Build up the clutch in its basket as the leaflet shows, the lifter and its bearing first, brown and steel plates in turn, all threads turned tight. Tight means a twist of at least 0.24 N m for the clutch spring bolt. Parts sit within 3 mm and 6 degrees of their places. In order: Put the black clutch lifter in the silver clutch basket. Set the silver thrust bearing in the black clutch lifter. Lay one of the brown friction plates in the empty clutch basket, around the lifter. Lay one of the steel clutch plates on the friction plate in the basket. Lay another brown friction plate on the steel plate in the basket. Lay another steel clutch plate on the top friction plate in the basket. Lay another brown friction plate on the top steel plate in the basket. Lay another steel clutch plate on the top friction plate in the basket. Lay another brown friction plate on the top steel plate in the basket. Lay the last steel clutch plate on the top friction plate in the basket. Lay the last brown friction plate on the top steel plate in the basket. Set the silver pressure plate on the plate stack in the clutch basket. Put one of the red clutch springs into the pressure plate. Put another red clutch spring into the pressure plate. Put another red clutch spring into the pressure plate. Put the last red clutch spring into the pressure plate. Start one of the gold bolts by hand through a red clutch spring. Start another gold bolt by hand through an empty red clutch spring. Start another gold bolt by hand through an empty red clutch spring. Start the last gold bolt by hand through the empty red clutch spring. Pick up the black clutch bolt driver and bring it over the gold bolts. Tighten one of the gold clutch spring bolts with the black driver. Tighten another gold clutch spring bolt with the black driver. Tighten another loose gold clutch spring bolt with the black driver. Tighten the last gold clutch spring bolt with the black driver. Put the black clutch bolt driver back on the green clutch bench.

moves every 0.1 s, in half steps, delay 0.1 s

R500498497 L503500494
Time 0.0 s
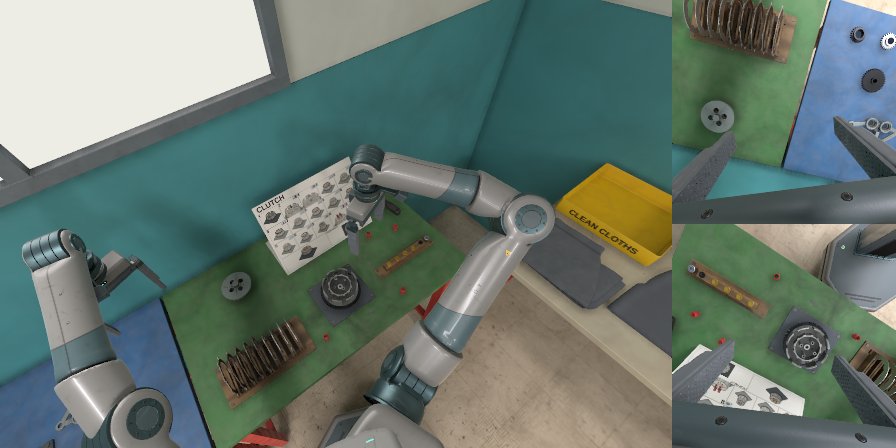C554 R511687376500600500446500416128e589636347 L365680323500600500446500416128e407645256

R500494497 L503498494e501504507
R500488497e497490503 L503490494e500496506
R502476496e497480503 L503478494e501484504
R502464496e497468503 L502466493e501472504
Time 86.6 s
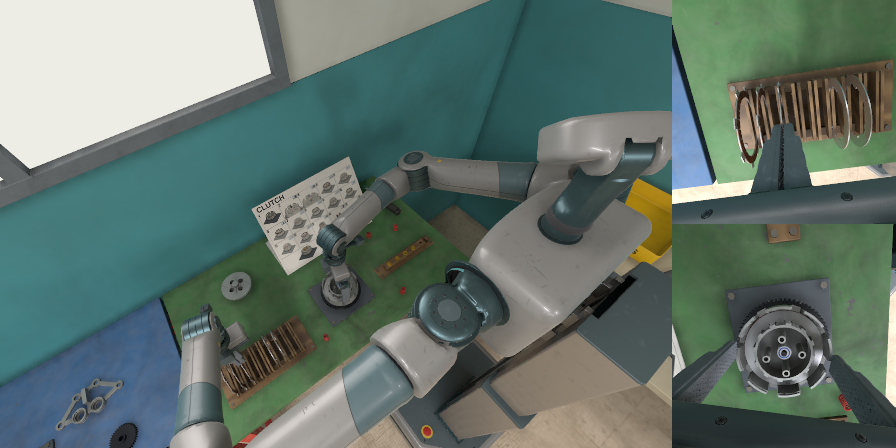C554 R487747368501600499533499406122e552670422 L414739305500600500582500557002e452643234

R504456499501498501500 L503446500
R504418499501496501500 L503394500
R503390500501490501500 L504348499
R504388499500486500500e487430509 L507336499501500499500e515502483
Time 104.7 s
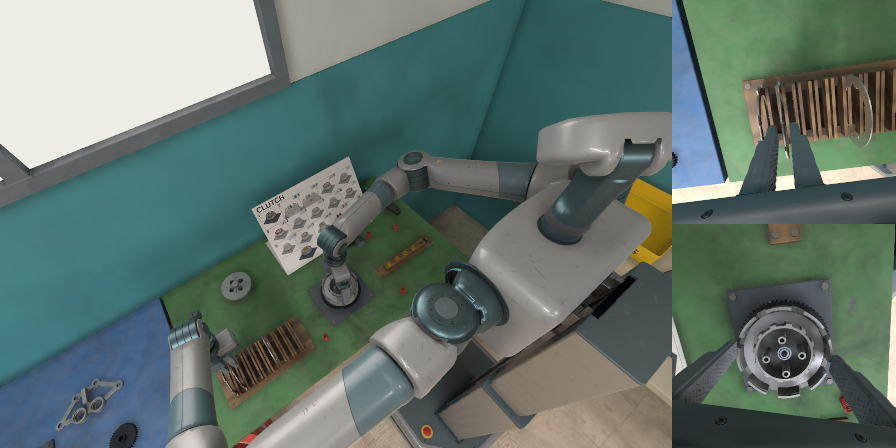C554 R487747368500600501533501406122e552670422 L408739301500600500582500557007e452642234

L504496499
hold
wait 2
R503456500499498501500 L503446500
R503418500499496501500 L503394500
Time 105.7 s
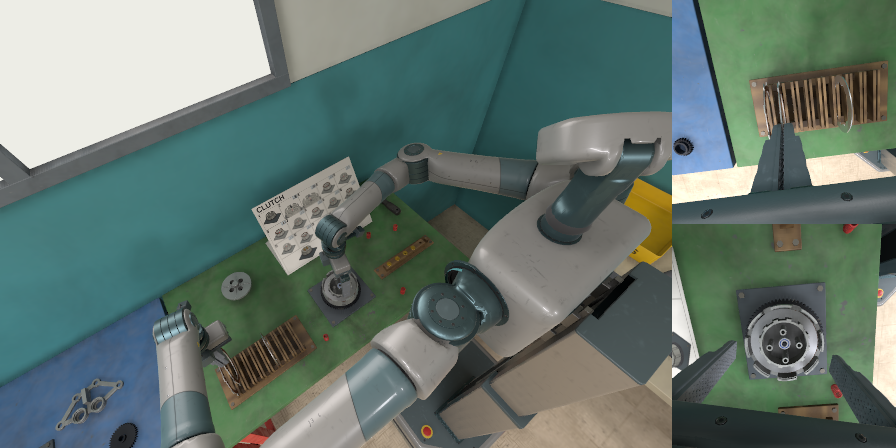C554 R487733368500600500537500407122e551662424 L408720301500600500582500558002e455641230

R501398501500482500500 L559418551521502470500e491502514
R503400500500482500500 L585458573528502457500e488504519
R504398499500482500500 L607490594537502446500e485502519
R504402499500482500500 L620508604542502439500e484502521
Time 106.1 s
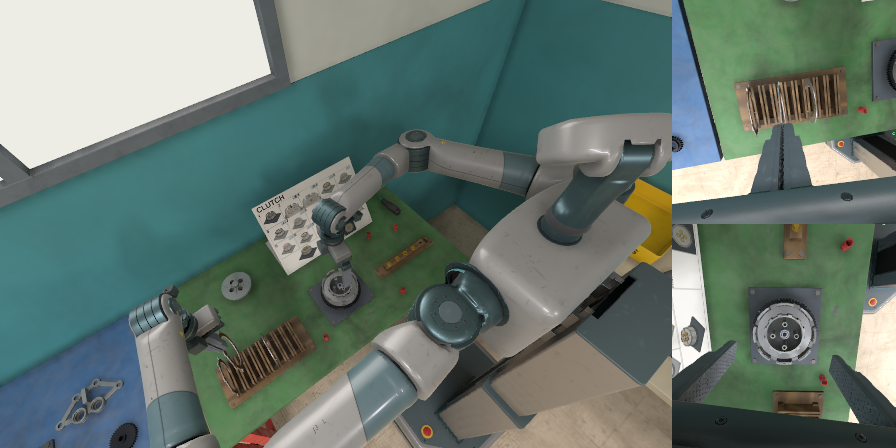C554 R487717368500600501546501411122e550652425 L415705307512599509581485556002e454641231

R504428499500486500500 L627514612544502436500
L628516613546502435500
L627516612546500435500
L625514610546500432500
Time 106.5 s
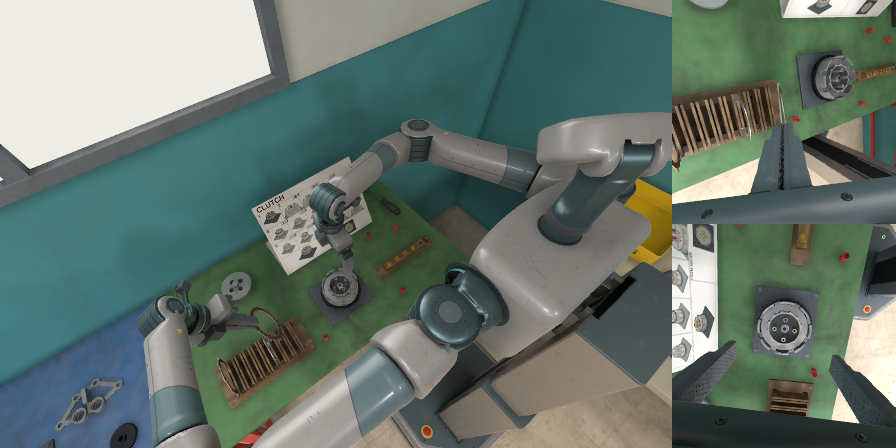C554 R487705368500600500554501416122e550644426 L434706324544585528571447547002e452642234

L624514609546500432500
L621512609546500435500
L620512607546500435500e451522585
L618510606546500435500e447532604
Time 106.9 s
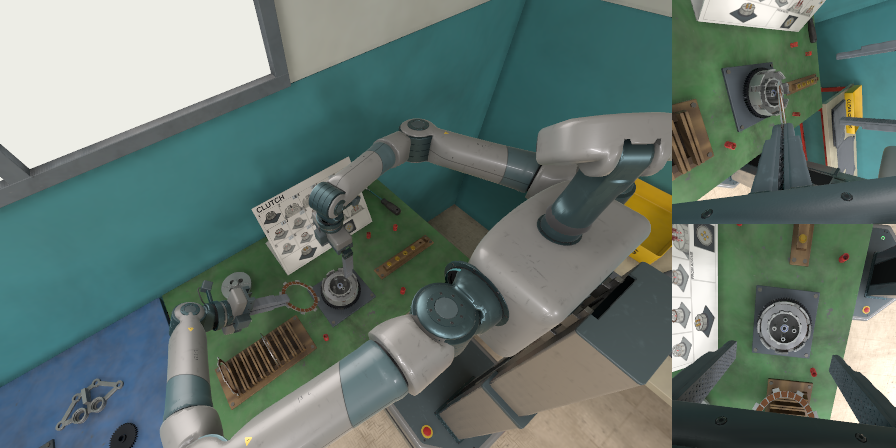C554 R487705368500600500554500416122e550644426 L454709341571554545545416530002e447643242

L617510604545500433500
R503498500 L609510598542498439500
L578508572530498456500
L545504540518498475500
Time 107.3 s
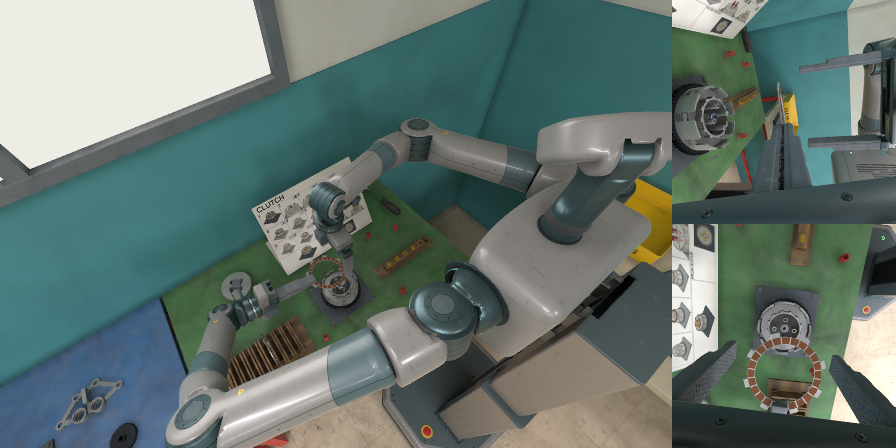C554 R487705368500600500554500416122e550644426 L472710357584513552511401507002e439649258

hold
hold
hold
hold
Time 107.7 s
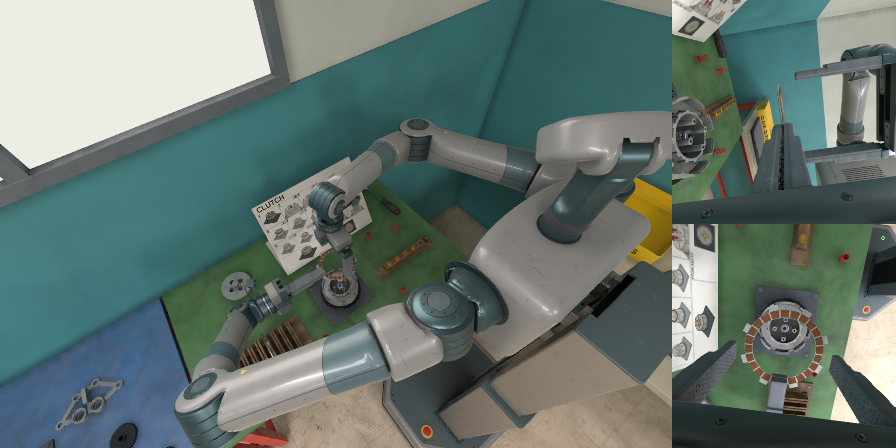C554 R487704368500600500554500416122e550644426 L477711362584500554500400500002e438654265

R504518502
R504536502499502501500
R504542502
R503534500
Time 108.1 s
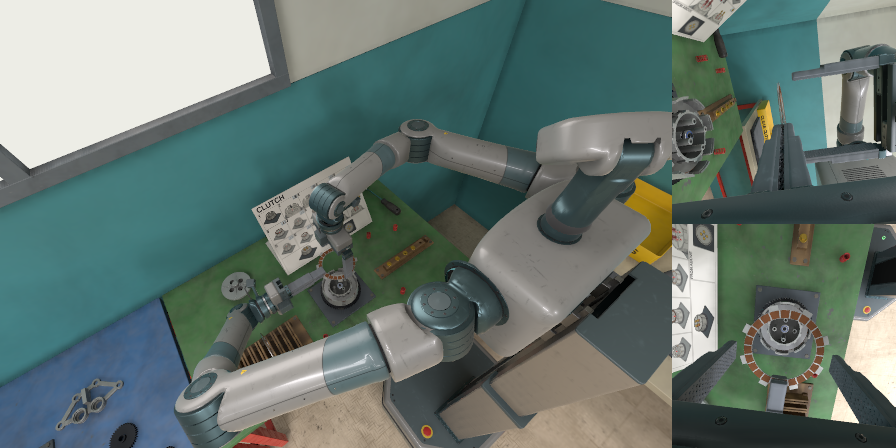C554 R487707368500600500554500416122e550645426 L477711362584500553500400500002e438654265

R503520500
hold
hold
hold
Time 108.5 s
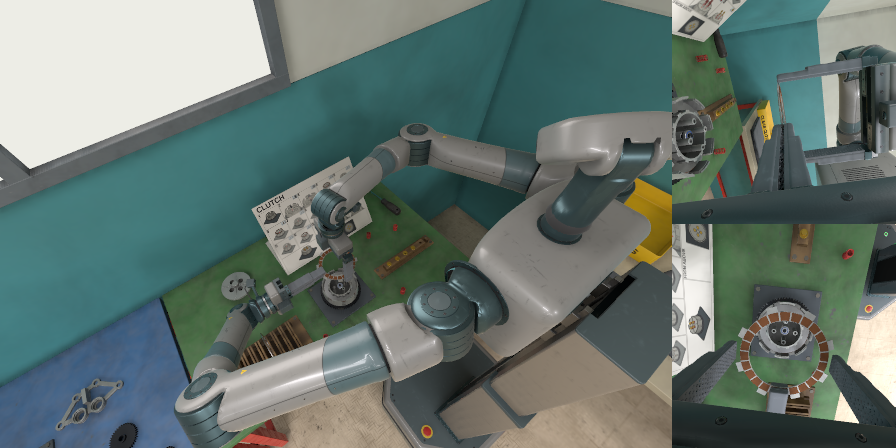C554 R487711368499600500553500415122e550648426 L477711362585500553500400500002e438654265

hold
R504498499501500501460
R504498499501500501460
R503498500500500500460
R503498500500500500490
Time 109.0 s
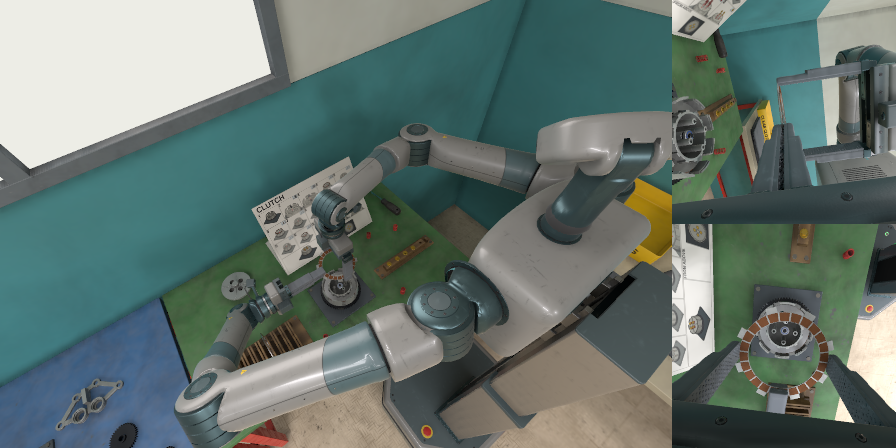C554 R487712368499600500553501415114e550648426 L477711362585500553500400500002e438654265

R503498500500500500490
R503498500500500500490
hold
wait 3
L504498499500500500514
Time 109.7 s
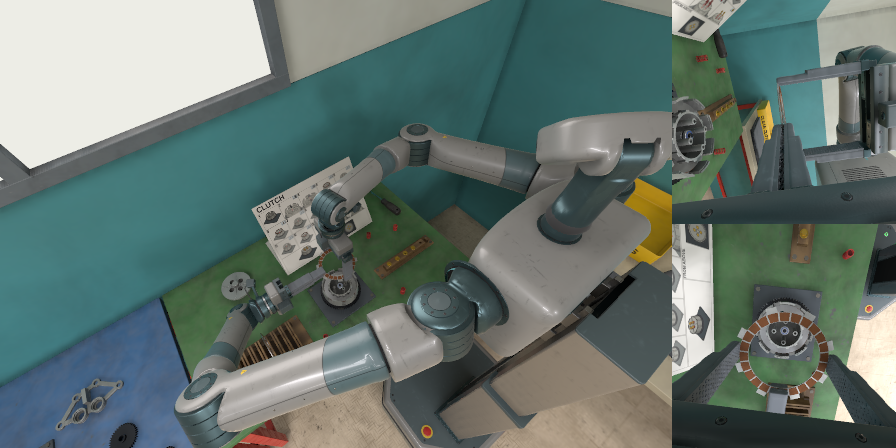C554 R487712368499600500553500415114e550648426 L477711362584500554500400500002e438654265

hold
hold
L503498500
L488498490
L461498473
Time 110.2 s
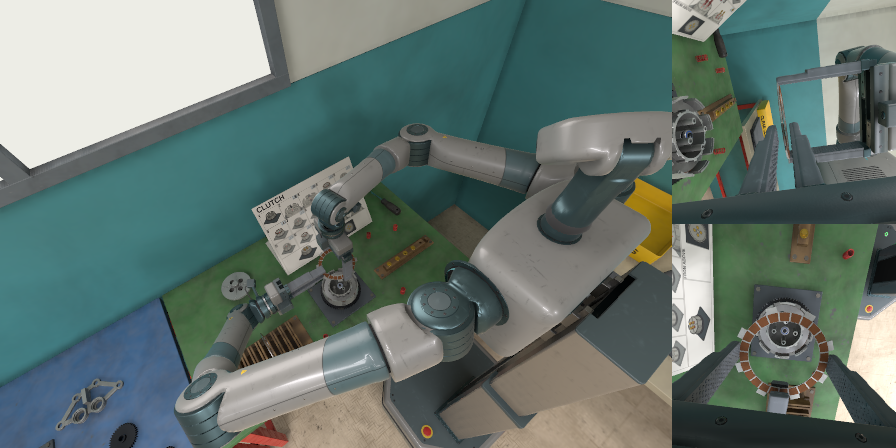C554 R487712368499600500553500415114e550648426 L477711362584500554500400500016e438654265

L439498456497500503500
L430500445493500510500
R504514499 L431504441484500524500
R504544499500498500500 L440508441475500537500
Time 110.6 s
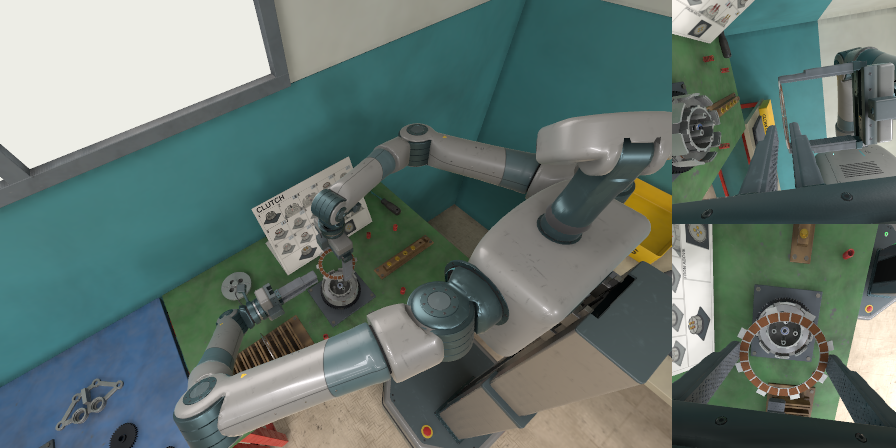C554 R487712368499600500553500415114e550648426 L469711357584502554501400501016e438653262

R504576499 L444510440467498550500
R503594500500496500500 L448512439461498558500
R503600500500496500500 L447512437457498562500
R501600499501496499500 L445514436456498564500
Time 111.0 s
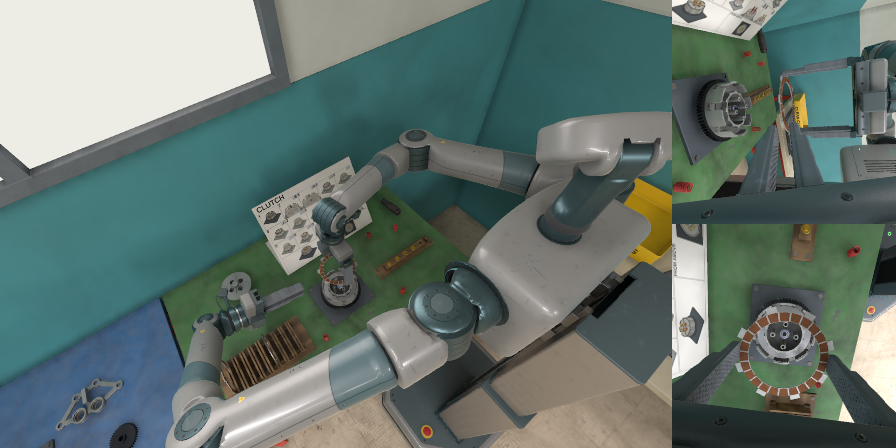C554 R487721368500600500554500416114e551654426 L460713347581529552525404516016e442646251

R503596497501496499500 L444512437455498567500
R503590497 L443512436455498567500
R503578500500498500500 L440510433455498567500
R503564500 L438508432455498567500
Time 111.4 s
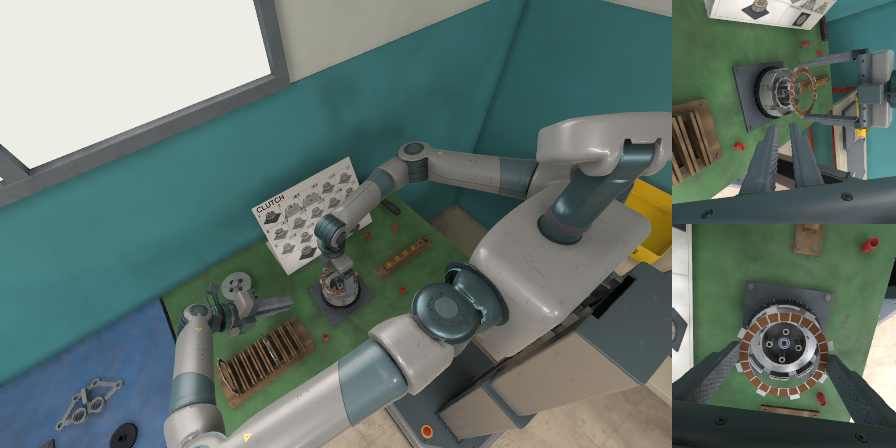C554 R487737368501600500556500417114e551664423 L451715337563566541555425537016e448643240

R503546500 L437506430455498567500
R503530500 L437504430455498567500
R504516499 L438506432456498564500
L441514437458498561500
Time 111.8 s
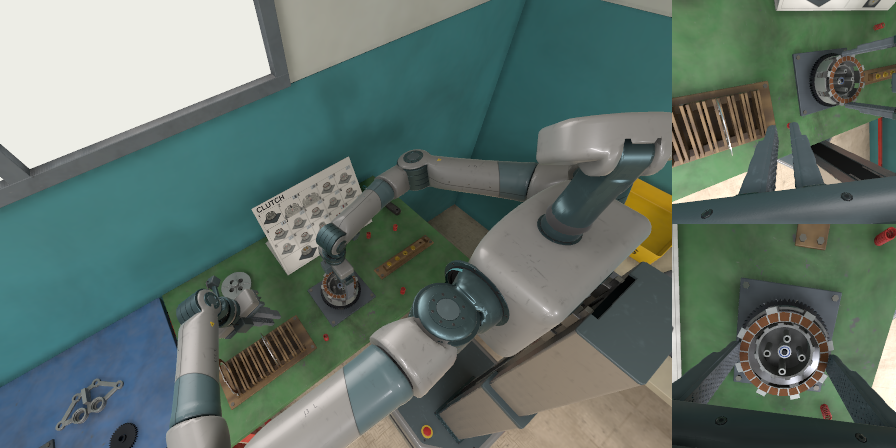C554 R487746368501600500556499417114e552669422 L441717327533592522576460552016e451641235

R503502500 L451538448464498550500
L466574464476498536500
L481584477485500522500
L495562489
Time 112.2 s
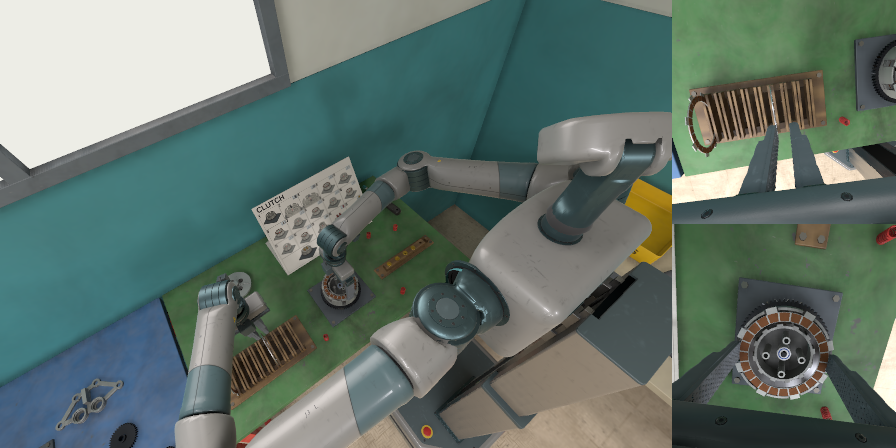C554 R487747368501600500556499417114e552670422 L432722318505600503582495557016e451641235

L500530494
hold
hold
hold
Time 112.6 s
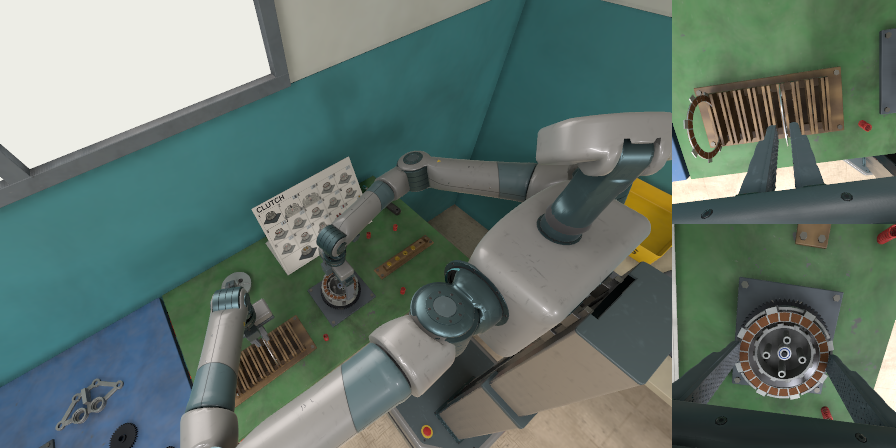C554 R487747368501600500556499417114e552670422 L431730317500600500582500557016e450642236

R503498500500500500510 L503516500
R501498499500500500508 L503534500
L503548500
L503550500
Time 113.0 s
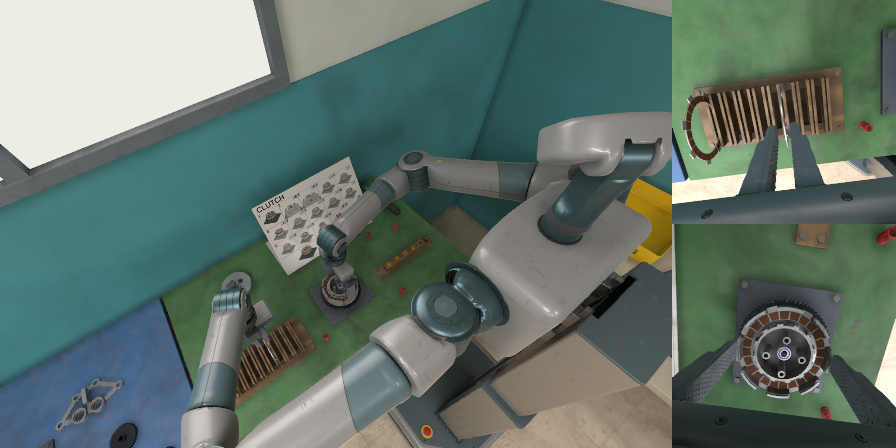C554 R487747368501600500556499417123e552670422 L431733317500600500582500557016e450642237

R503498500 L503540500
L503526500
L503512500
hold
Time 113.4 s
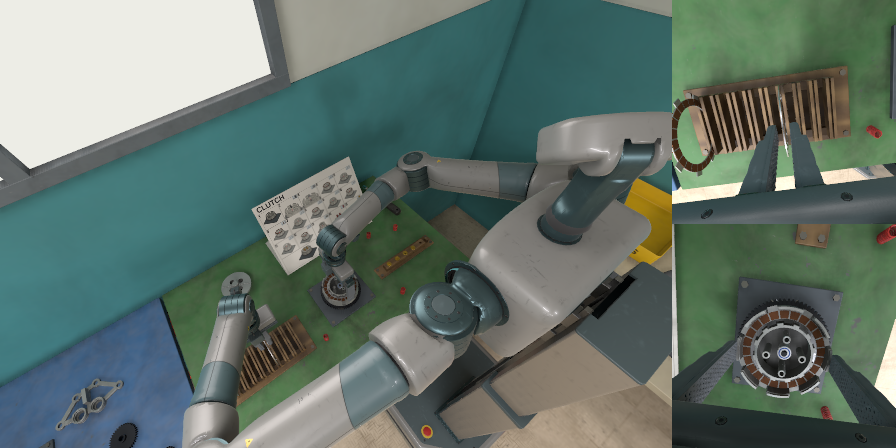C554 R487747368501600500556499417122e552670422 L431740317500600500582500557016e449643239

hold
hold
L501498499500500500484
hold
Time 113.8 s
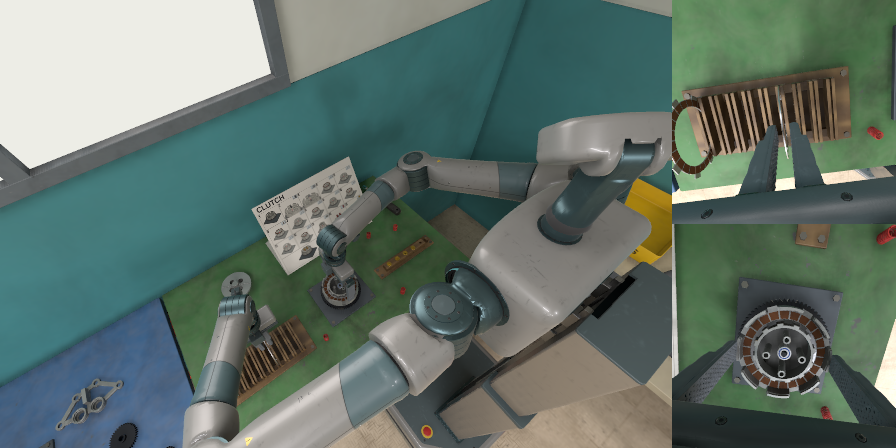C554 R487747368501600500556499417122e552670422 L431741317500600500582500557016e448643239

hold
hold
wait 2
R503456500 L504446499
R503418500 L504394499
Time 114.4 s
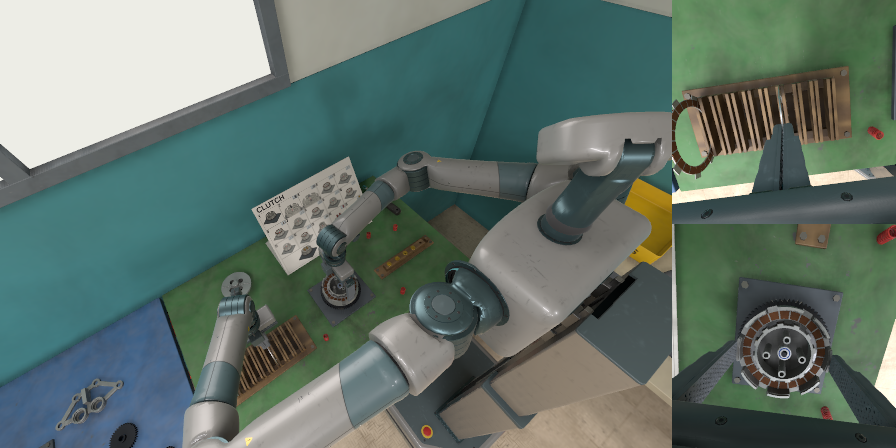C554 R487747368501600500556499417122e552670422 L431741317500600500582500557001e448643239

R503388500 L503348500
R506388497 L507336502501500499500
R504392499500502500500 L514352509504500493500
R503396500500504500500 L526378522512502483500
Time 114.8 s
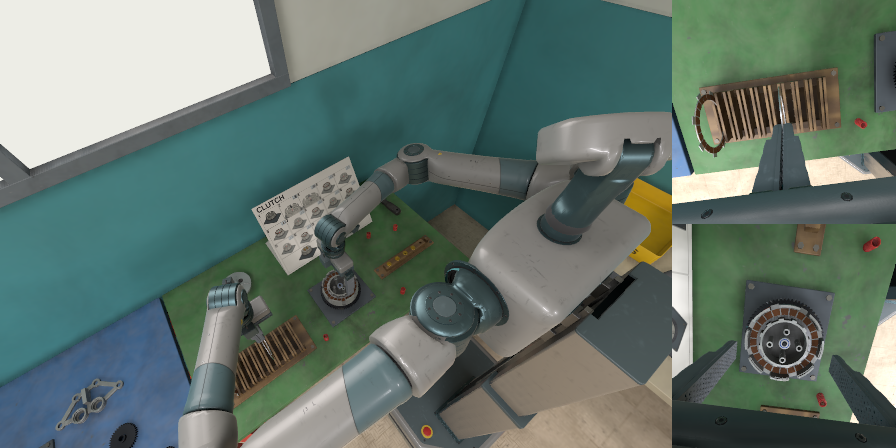C554 R487733368501600500556500417122e551663424 L431722317500600500582500557001e451641235

R503398500e491436505 L544420538519502471500
R503398500e493436504 L559454554528502457500
R504398499501502501500 L574484567536502447500
R504402499 L581500578540502440500
